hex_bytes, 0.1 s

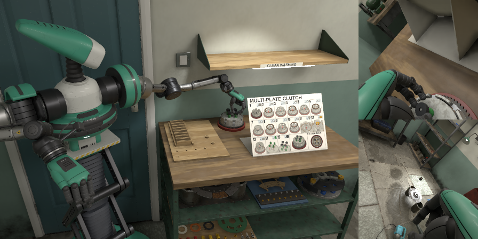R -252 524 566, 10 99 -9, 80 -13 -59, 5, tips 15 32 125, 16 61 126, 7 43 74, -10 40 66, -21 39 59. L 346 697 1515, 0 100 1, -99 0 16, 21, tips 21 -28 124, 26 -65 125, 3 -62 125, -10 -43 56, -22 -42 51. Base. Camera 801, 0 44 90, 100 0 0

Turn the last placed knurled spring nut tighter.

800800800800800800F27800800800800800800800800800800800800800800800800800800800800800B448008008007F37F680080D80880C8017DE8137F27F77E9800800800
